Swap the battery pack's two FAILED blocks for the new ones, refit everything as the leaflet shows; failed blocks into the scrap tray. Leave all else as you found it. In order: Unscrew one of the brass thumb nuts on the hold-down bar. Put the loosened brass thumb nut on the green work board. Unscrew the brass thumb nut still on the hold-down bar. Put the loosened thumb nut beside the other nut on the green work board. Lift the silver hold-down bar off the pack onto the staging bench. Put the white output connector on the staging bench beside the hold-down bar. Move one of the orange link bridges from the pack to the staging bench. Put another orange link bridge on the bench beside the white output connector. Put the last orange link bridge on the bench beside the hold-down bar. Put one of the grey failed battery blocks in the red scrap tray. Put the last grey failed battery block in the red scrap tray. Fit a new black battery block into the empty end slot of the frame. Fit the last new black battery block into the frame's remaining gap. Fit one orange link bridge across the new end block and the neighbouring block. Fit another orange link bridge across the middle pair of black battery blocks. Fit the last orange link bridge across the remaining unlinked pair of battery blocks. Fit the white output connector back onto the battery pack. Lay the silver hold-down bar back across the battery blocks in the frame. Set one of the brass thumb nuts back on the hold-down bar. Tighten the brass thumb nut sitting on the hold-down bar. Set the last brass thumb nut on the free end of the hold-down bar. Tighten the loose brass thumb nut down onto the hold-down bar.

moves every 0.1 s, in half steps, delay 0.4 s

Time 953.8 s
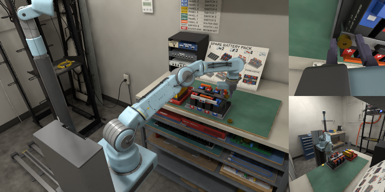C534 R606683505500600500400500508036e531626473

R488500510498394501500
R487500506498390501500
R485500505500388500500
R485500500501390502500
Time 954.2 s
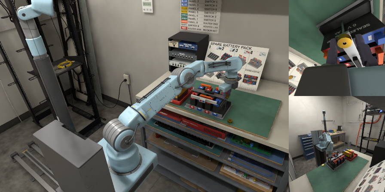C534 R605683509500600500426500433036e532626472

R483498499500390500500
R486500496500388500500
R487500491500388500500
R490500488500390500500
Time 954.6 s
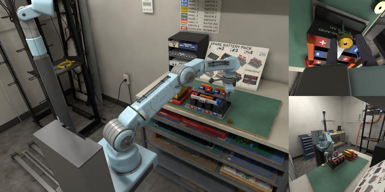C534 R602683510500600500500500400036e532623471

R490498486500392500500
R493498485500392500500
R498500486500394500500
R500500485500394500500
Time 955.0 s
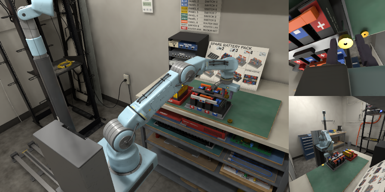C534 R599683509500600500567500426036e531617467

R504500484500394500500
R506500486500396500500
R509502487501400502500
R509502489501400502500
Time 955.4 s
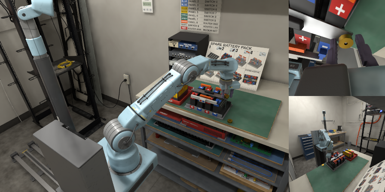C534 R598683506500600500600500508036e532613462

R510500493500406500500
R511498495500418500500
R508500498500438500500
R505502503500468500500
